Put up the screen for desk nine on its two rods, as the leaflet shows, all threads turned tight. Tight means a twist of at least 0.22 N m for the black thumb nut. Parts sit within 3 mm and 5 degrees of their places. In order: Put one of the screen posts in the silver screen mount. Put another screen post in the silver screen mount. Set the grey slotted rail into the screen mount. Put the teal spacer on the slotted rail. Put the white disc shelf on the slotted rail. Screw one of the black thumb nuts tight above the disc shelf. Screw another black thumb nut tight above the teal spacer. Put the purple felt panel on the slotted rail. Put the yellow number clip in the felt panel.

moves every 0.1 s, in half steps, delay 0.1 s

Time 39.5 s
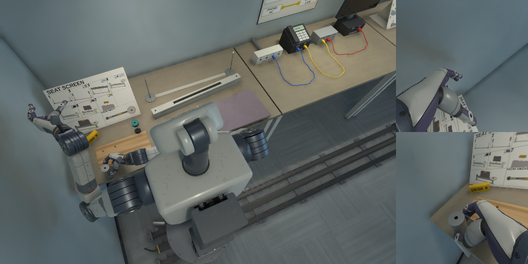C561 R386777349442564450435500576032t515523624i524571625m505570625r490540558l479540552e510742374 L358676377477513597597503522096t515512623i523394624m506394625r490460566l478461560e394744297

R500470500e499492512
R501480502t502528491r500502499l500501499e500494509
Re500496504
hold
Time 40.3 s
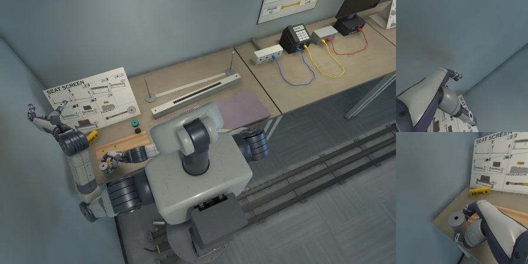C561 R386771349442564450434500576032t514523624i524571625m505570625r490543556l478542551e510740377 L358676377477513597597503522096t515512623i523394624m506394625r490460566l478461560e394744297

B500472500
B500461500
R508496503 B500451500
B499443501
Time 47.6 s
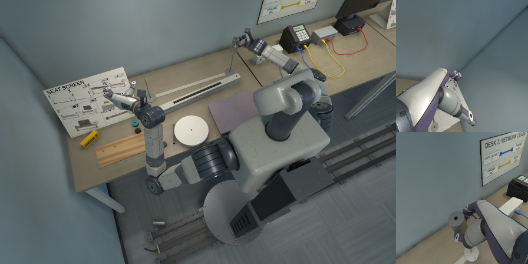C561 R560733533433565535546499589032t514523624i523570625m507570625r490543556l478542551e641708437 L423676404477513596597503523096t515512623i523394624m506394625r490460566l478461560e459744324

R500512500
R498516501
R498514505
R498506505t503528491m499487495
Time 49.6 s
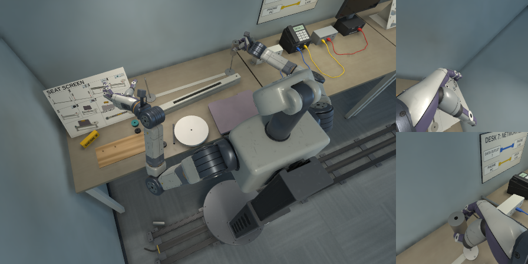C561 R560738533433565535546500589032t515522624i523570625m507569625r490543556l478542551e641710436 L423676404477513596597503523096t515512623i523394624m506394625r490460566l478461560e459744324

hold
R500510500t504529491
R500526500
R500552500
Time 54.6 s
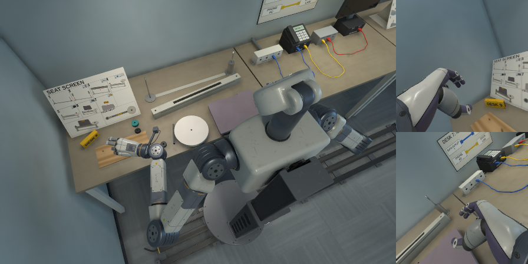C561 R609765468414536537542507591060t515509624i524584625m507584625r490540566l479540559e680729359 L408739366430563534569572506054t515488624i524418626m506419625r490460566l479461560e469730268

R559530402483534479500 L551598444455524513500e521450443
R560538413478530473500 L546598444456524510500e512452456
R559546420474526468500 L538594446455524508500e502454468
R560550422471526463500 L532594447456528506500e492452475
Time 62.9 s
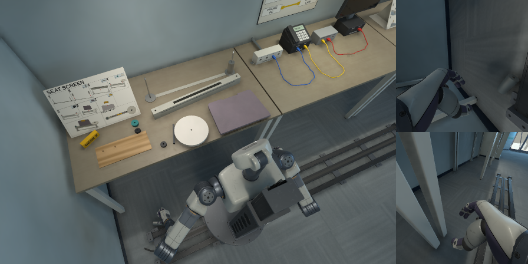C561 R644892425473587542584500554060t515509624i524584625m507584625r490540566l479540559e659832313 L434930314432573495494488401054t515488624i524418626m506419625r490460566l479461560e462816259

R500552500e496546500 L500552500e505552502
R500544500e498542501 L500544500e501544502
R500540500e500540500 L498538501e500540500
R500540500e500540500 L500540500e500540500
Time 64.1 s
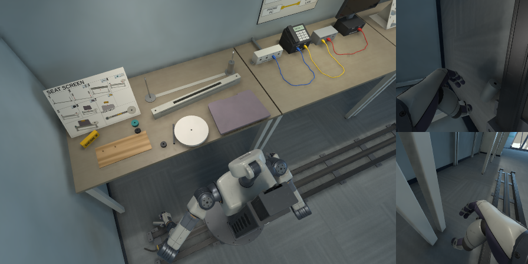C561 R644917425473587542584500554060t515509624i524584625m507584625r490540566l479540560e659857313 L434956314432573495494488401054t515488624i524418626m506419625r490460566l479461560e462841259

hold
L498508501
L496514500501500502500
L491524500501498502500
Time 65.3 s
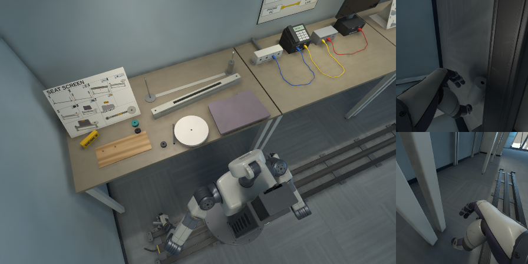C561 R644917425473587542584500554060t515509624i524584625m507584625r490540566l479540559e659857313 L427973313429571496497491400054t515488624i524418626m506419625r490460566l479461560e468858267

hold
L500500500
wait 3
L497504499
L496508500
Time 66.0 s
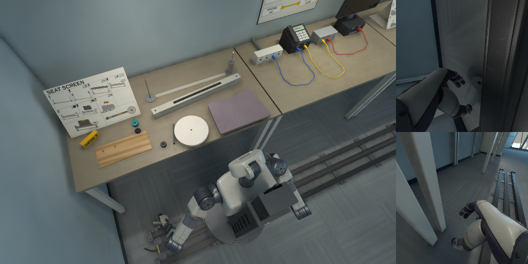C561 R644917425473587542584500554060t515509624i524584625m507584625r490540566l479540560e659857313 L426975313429570496497491400054t515488624i524418626m506419625r490460566l479461560e468860268

L491514500
L486520498
L482524500
L482524500
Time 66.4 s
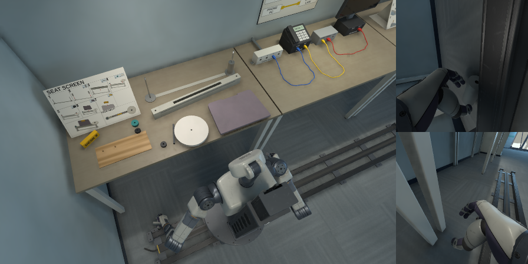C561 R644917425473587542584500554060t515509624i524584625m507584625r490540566l479540560e659857313 L424978313429570496497491400054t515488624i524418626m506419625r490460566l479461560e468862271

L486520498
L491514500
L496508500
hold
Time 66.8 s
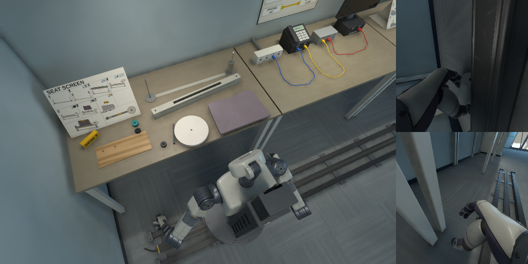C561 R644917425473587542584500554060t515509624i524584625m507584625r490540566l479540560e659857313 L421982313429570496497491400054t515488624i524418626m506419625r490460566l479461560e468866276

hold
Lt500494500i500506500m500506500
Lt500488500i500512500m500512500
Lt500488500i500512500m500512500
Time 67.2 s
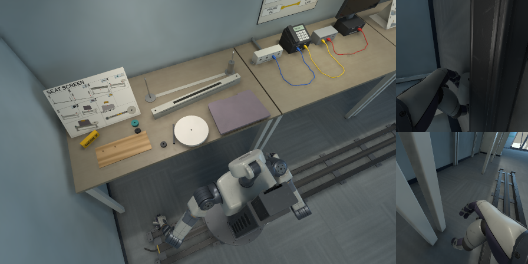C561 R644917425473587542584500554060t515509624i524584625m507584625r490540566l479540560e659857313 L421983313429570496497491400048t515485624i524422626m506422625r490460566l479461560e468866277

Lt500493500i500512500m500511500
Lt501495499i500502499m500501499r500500499l500500499
Lt502483496i499505498m500504497r500500497l500500498
Lt503471491i498509496m500508495l500500497
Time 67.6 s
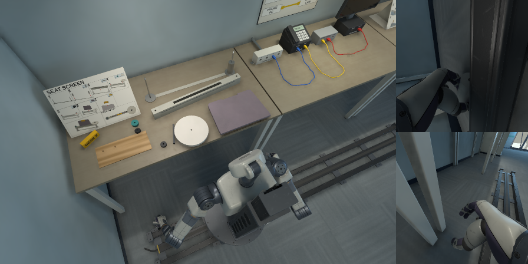C561 R644917425473587542584500554060t515509624i524584625m507584625r490540566l479540560e659857313 L421983313429570496497491400035t515480625i524430626m506430626r490460566l479461559e468866276

Li498512496m500511495r500500497
Lt502472491i498517496m499515495r500500497l501500497
Lr500500497
Lr500500497l501499498
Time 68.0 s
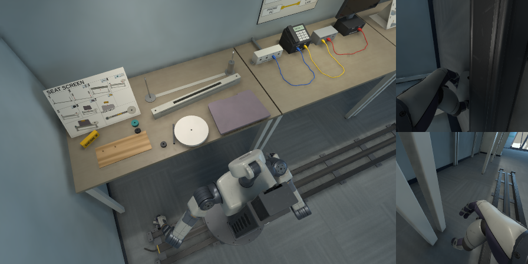C561 R644917425473587542584500554060t515509624i524584625m507584625r490540566l479540560e659857313 L421983313429570496497491400032t516476624i524429625m506430624r490460562l479461556e468866277

Lr500500497l500500498
Lt501475492i499515496m500512496l500500498
L500498500t500480495i499512497m501510497r500499497l500500498
R500492500e500492500 L500492500l500499498e500490500
R500478500e500478500 L500478500e500478500
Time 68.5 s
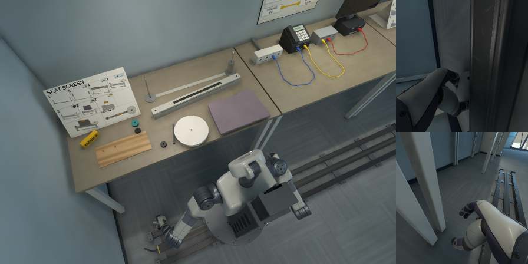C561 R644917425473587542584500554060t515509624i524584625m507584625r490540566l479540560e659857313 L421983313429570496497491400032t515477624i524430626m506430625r490460558l479460553e468866276

R500464500e500464500 L500464500r499499499l500499499e500464500
R500454500e503456501 L500452500e497452493
R500450500e504456500 L500448500t502476493i498513497m499511497r500499499l500499499e496448491
R500452500e502456499 L500450500t502475493m499512497r500498499e497450493
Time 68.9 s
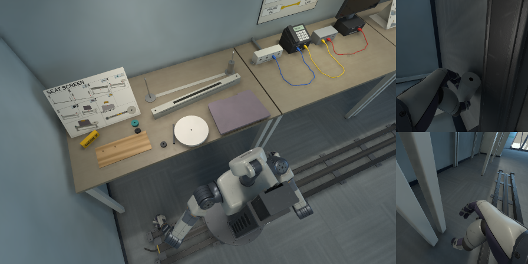C561 R644910425473587542584500554060t515509624i524584625m507584625r490540566l479540560e660851313 L421975313429570496497491400033t515478624i524430625m507430625r490459557l478459551e468859276

R500456500e500458500 L500456500t502472491i498515496m499513496e499456498
R500462500e500460500 L501460502t503471490m500514495e500460500
R500462500e500460500 L501462502e501462502
R500460500e500460500 L500460500e500460500
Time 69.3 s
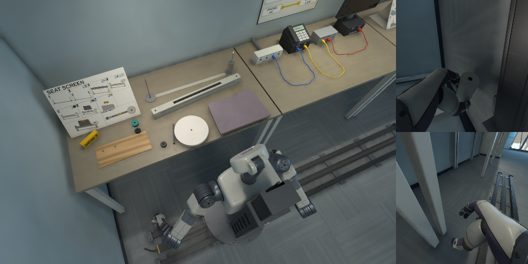C561 R644900425473587542584500554060t515509624i524584625m507584625r490540566l479540560e660841313 L421966313429570496497491400032t515477624i524430626m506430625r490457556l478458550e468849275

R500462500e497460499 L500460500e500460500
R500460500e499460498 L500458500e499458498
R500462500e498460501 L500462500e501462502
R500472500e496464502 L500472500e505472511
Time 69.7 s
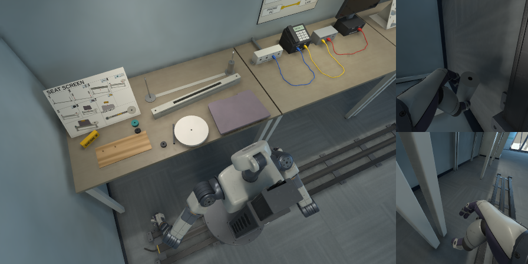C561 R644891425473587542584500554060t515509624i524584625m507584625r490540566l479540560e660833313 L421957313429570496497491400032t515477624i524430626m507430625r490457556l478458550e468841275

Re496480502 Le505488511
hold
hold
hold
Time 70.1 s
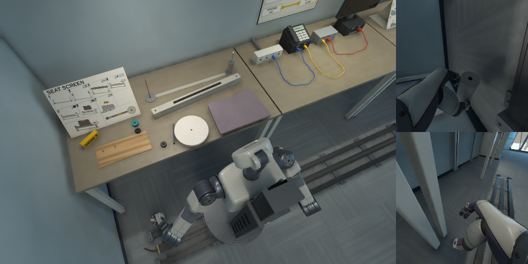C561 R644888425473587542584500554060t515509624i524584625m507584625r490540566l479540560e659828313 L421954313429570496497491400032t515477624i524430626m507430625r490457556l478458550e469837277

hold
hold
R500496500 L500496500
R500490500e500490500 L500490500e499488498
R500484500e500482500 L500482500e500482500
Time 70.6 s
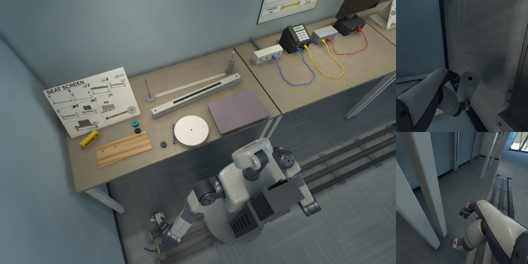C561 R643887425473587542584500554060t515509624i524584625m507584625r490540566l479540560e660828313 L421953313429570496497491400032t515477624i524430626m507430625r490457556l478458550e468837276

R500478500e498476501 L500476500e500474500
R500472500e498472501 L500470500e500470500
R500464500e500464500 L500464500e500464500
R500460500e500460500 L500458500e499458498
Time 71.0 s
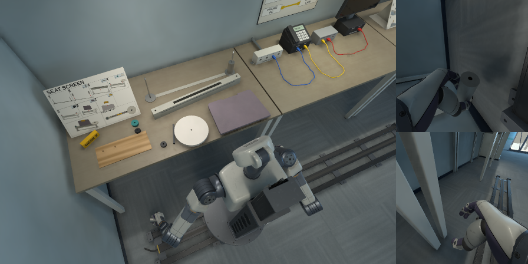C561 R643880425473587542584500554060t515509624i524584625m507584625r490540566l479540560e660821313 L421946313429570496497491400032t515477624i524430626m507430625r490457556l478458550e468830276

R500454500e502458499 L500454500e497454495
R500448500e504456498 L500448500e495448489
R502454499e502458499 L502454499e497454493
R500460500e500460500 L500460500e499458498
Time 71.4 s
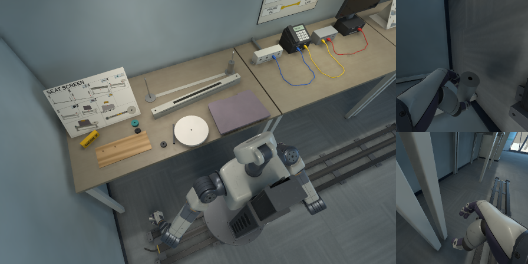C561 R644871425473587542584500554060t515509624i524584625m507584625r490540566l479540560e660814313 L421937313429570496497491400032t515477624i524430626m507430625r490457556l478458550e468822275

R500464500e498462501 L500462500e501462502
R500462500e498460501 L500460500e500460500
R500460500e500460500 L500458500e500458500
R500458500e500458500 L501458502e500458500
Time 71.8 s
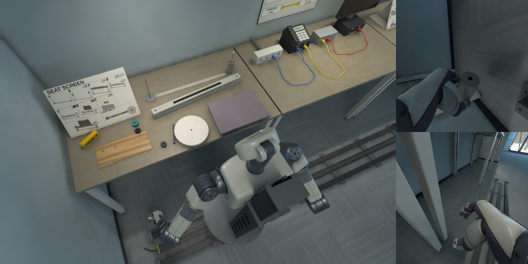C561 R644863425473587542584500554060t515509624i524584625m507584625r490540566l479540560e660805313 L421929313429570496497491400032t515477624i524430626m507430625r490457556l478458550e468814275

R500456500e500458500 L500456500e499456498
R500460500e500460500 L500458500e500458500
R500458500e500458500 L500458500e499458498
R500458500e500460500 L500458500e500458500
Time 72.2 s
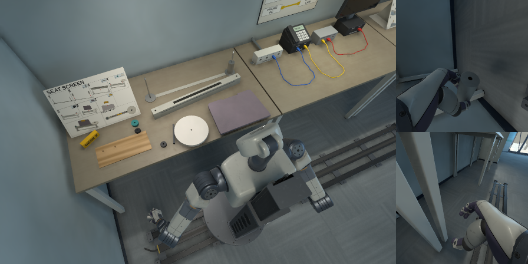C561 R644854425473587542584500554060t515509624i524584625m507584625r490540566l479540560e660797313 L421920313429570496497491400032t515477624i524430626m507430625r490457556l478458550e468804275

R500460500e500460500 L500460500e500460500
R500462500e500460500 L500460500e500460500
R501462502e500460500 L500460500e500460500
R501462502e500460500 L500460500e500460500
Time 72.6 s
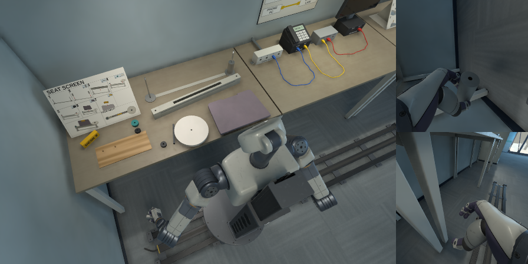C561 R644845425473587542584500554060t515509624i524584625m507584625r490540566l479540559e660788313 L421911313429570496497491400032t515477624i524430626m507430625r490457556l478458550e468796275

R500460500e500460500 L500460500e500460500
R500460500e500460500 L500460500e500460500
R500460500e500460500 L500460500e500460500
R500460500e500460500 L500460500e500460500
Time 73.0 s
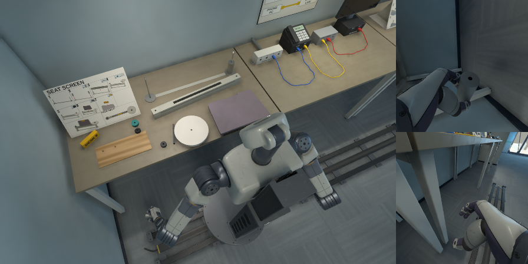C561 R644837425473587542584500554060t515509624i524584625m507584625r490540566l479540560e660779313 L421902313429570496497491400032t515477624i524430626m507430625r490457556l478458550e468787275

R500460500e499460498 L501460502e500460500
R500460500e499460498 L500460500e500460500
R500462500e500460500 L500460500e500460500
R500458500e500458500 L502456499e499456498
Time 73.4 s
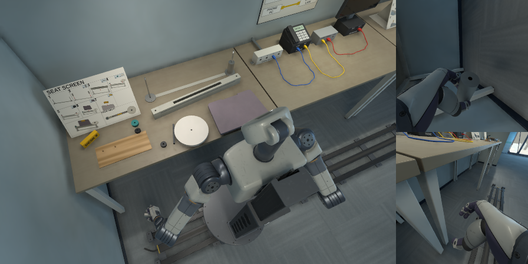C561 R644828425473587542584500554060t515509624i524584625m507584625r490540566l479540560e660771313 L421894313429570496497491400032t515477624i524430626m507430625r490457556l478458550e468779275

R500458500e500458500 L502456499e500456500
R500458500e500458500 L500458500e500458500
R500458500e500458500 L500458500t503471491i497516495m499514495e499458498
R500458500e500458500 L500458500e500458500
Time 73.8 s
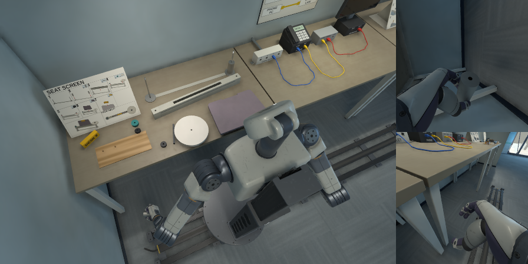C561 R643819425473587542584500554060t515509624i524584625m507584625r490540566l479540560e660762313 L421885313429570496497491400032t515477624i524430626m507430625r490457556l478458550e468770275

R500460500e500458500 L500460500e500460500
R500460500e500460500 L501458502e500458500
R500460500e500460500 L500460500e500458500
R500460500e500460500 L500458500e499458498
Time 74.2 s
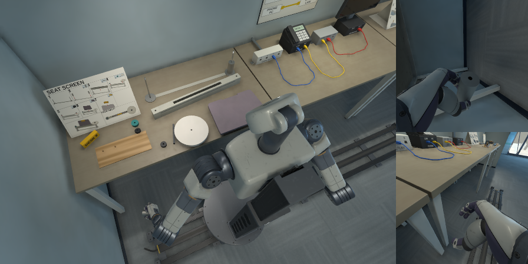C561 R644810425473587542584500554060t515509624i524584625m507584625r490540566l479540560e660753313 L421876313429570496497491400032t516477624i523430625m506431625r490457556l478458550e468761275

R500460500e500460500 L500460500e500460500
R500460500e500460500 L500460500e500460500
R500460500e500458500 L500458500e500458500
R502458499e500458500 L500456500e499456498
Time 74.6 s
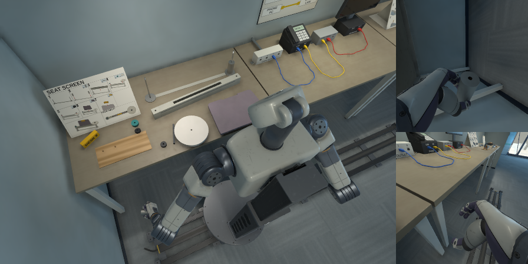C561 R643801425473587542584500554060t515509624i524584625m507584625r490540566l479540560e660744313 L421867313429570496497491400032t516477624i523430625m506431625r490457556l478458550e468752275

R502458499e499458498 L500458500e499458498
R500460500e500460500 L500460500e500460500
R500464500e498462501 L500464500e502462504
R500470500e496464502 L500470500t501471491e503468510
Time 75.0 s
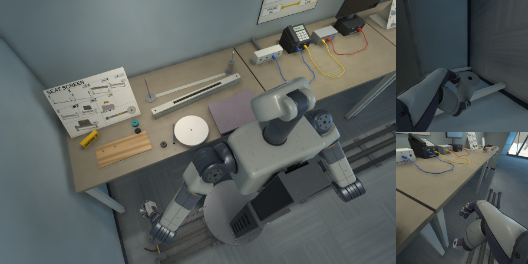C561 R644792425473587542584500554060t515509624i524584625m507584625r490540566l479540560e660735313 L421858313429570496497491400032t516477624i523430625m506431625r490457556l478458550e468743275

R500478500e496470502 L501476502e503474510
R500484500e498480501 L502482499e502482504
R500490500e500490500 L500488500e500490500
Re500496500
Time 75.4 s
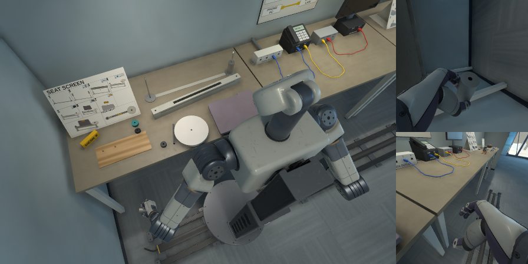C561 R644788425473587542584500554060t515509624i524584625m507584625r490540566l479540560e659728313 L421854313429570496497491400032t515477624i523430625m506431625r490457556l478458550e468738277

hold
hold
L505488502504502498500
L514476506511504499500
L526456512518508500500
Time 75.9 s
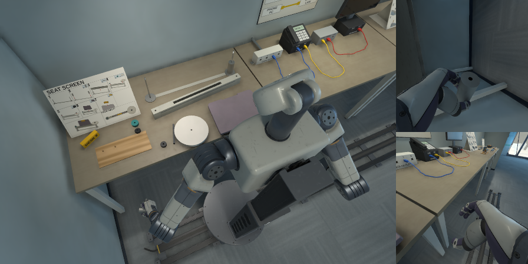C561 R644788425473587542584500554060t515509624i524584625m507584625r490540566l479540560e659728313 L421853314429570497496492400032t515477624i523430625m506431625r490457556l478458550e468736276

L539436517525514501500
L549414523535518503500
L558402528541522502500
L561398530543524501500
